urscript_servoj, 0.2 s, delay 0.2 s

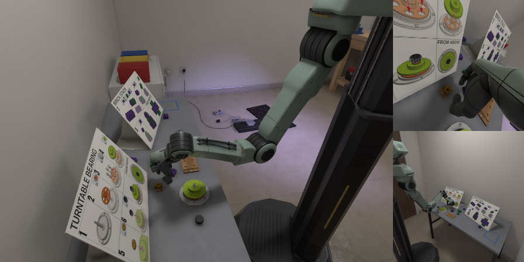R joints -40 22 94 -36 -103 63, 578 272 57, -1 0 -100, 81 -59 -1, 17, tips 22 31 129, 23 81 130, 8 53 89, -13 48 80. Torso joints 582. Base. Camera 268 847 716, 23 -79 -56, -96 -28 0
servoj([-0.7003, 0.3777, 1.6461, -0.6369, -1.7987, 1.1072])
rq_move(218)
set_thumb([0.022, 0.031, 0.129])
set_index([0.023, 0.081, 0.130])
set_middle([0.008, 0.053, 0.089])
set_ring([-0.013, 0.048, 0.080])
set_torso([0.582])
set_base([0.000, 0.000, 0.0000])

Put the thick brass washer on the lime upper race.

servoj([-0.6959, 0.3770, 1.5739, -0.6393, -1.7438, 1.1696])
rq_move(221)
set_thumb([0.022, 0.032, 0.129])
set_index([0.023, 0.081, 0.131])
set_middle([0.008, 0.053, 0.090])
set_base([0.000, 0.000, 0.0004])
